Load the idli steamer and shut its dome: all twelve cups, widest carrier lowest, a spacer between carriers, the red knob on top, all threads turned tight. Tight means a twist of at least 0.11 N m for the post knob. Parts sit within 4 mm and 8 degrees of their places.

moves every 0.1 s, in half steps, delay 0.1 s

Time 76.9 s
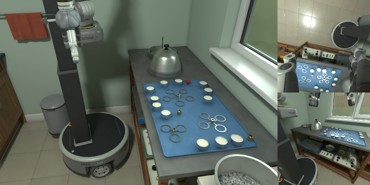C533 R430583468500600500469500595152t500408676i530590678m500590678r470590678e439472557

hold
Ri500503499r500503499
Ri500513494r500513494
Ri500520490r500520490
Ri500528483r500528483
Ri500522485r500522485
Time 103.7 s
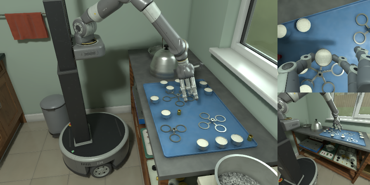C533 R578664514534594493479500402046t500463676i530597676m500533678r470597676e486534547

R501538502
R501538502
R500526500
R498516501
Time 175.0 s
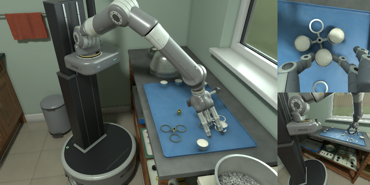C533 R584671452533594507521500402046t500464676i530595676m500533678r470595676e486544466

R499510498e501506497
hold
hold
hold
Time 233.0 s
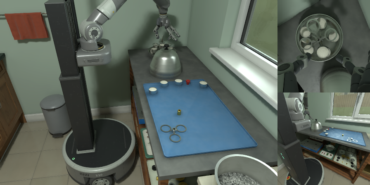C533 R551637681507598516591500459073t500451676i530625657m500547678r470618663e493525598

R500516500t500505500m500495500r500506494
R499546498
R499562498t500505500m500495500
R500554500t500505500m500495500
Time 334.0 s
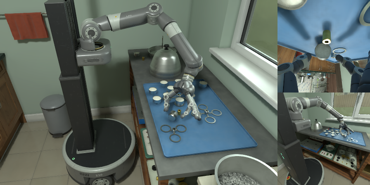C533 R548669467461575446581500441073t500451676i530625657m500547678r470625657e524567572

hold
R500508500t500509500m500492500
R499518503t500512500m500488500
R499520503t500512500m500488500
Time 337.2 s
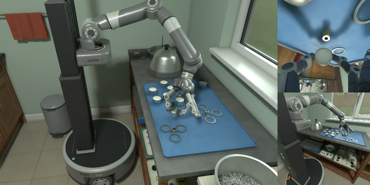C533 R548665467469584456581499442046t500464675i530622660m500533677r470623658e521554565

R512470498525502482500
R516470498529500481500
R522472500530500478500
R527474503531502475500
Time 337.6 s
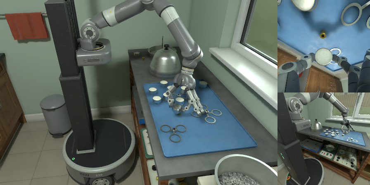C533 R552659467482595475581500441046t500464675i530622660m500533677r470623658e515540551

R531478503531502475500
R536482504533502475500
R538488505533502475500e473486429
R538492505533502475500e478498429
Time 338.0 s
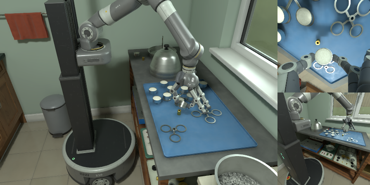C533 R560655469500600499580499440046t500464675i530622660m500533677r470623658e509534536

R539498507535500474500
R541504506534500472500
R538510505532502473500
R536514506531502475500
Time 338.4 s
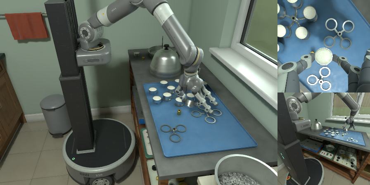C533 R569656471519595523580499440046t500464675i530622660m500533677r470623658e504537520

R533516507531502475500
R527520505532502477500
R523522504530502478500
R518524504526500479500
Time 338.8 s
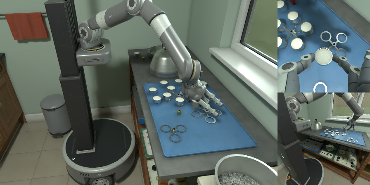C533 R576659472534583543579500439046t500464675i530622660m500533677r470623658e501546506

R514524503525500480500
R509524501522502483500
R506522500520502486500
R503520501513502489500
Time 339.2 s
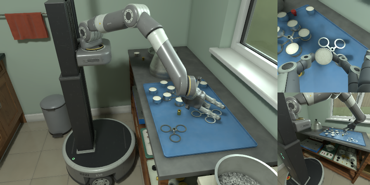C533 R579664473544569557579500439046t500464675i530622660m500533677r470623658e498556496

R501516502508502493500
R501508502
hold
hold
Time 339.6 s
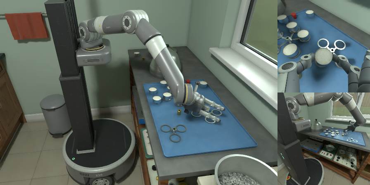C533 R579666473546567558578500438046t500464675i530622660m500533677r470623658e497560493

hold
R498506505
R495516510
R497524510
R499526503
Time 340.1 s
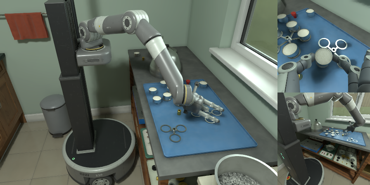C533 R579669474546567558578500438046t500464675i530622660m500533677r470623658e498560493

R500526500
R500522500
R500514500
R500508500
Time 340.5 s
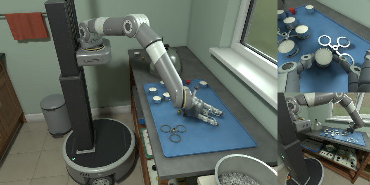C533 R579673474546567558578500438046t500464675i530622660m500533677r470623658e498564493

R500504500
hold
hold
R500500500t500509498i500502498m500487497r500502498
R500502500t500503499i500501499m500495499r500501499
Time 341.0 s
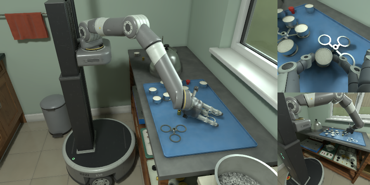C533 R579674474546567558578500438046t500464675i530622660m500533677r470623658e498565492

R500500500t500499500i500501500m500501500r500499500
R500496500t500498500i500501500m500502500
R500486500t500497500m500503500r500501499
R499474503t500496500m500504500
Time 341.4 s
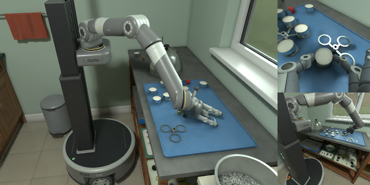C533 R579673474546567558578500438051t500462675i530622659m500536678r470618662e498564493

R493458511497500503500t500493500i500501499m500506500r500505495
R486444526493502505500t500495500i500502498r500505496
R479446557488504509500m500504500e504396561
R467458583484506515500i500503497
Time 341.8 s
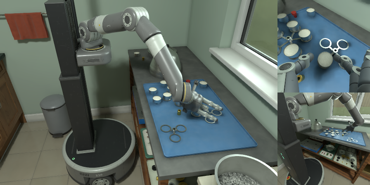C533 R577664478546570555577499437061t500457675i530621660m500541678r470620661e498548500

R466470598483508517500i500504496r500504496
R465480601481508518500
R465490601481506518500i500505496r500503497
R465500599483504517500r500505496
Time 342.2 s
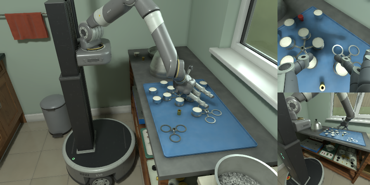C533 R568658502539583540573499431063t500456675i530622659m500542678r470621660e496526521

R467510589490504512500i500503497r500503497
R472518573495502508500r500503497
R479522546498500505500r500501499
R488522526
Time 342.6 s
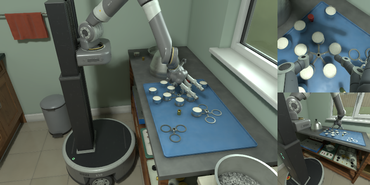C533 R562661517534587534571500430063t500456675i530625657m500542678r470624657e496520531

hold
R501504502
hold
hold
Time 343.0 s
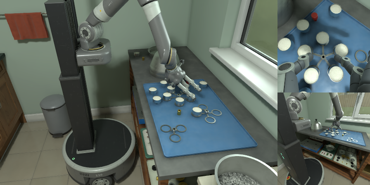C533 R561663519534588534571500430063t500456675i530625657m500542678r470625657e496521531

R501504497t500504500m500496500
R501506497
R502508499t500504500m500496500
R502508499t500504500m500496500
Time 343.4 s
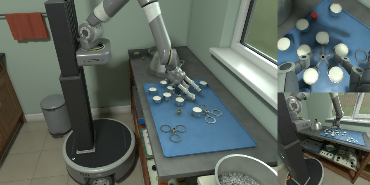C533 R561665518534588535572500430056t500459675i530625657m500538678r470625657e497522530

R502508499t500504500m500496500
R500506500t500504500m500496500
R500506500t500504500m500496500
R500510500t500504500m500496500
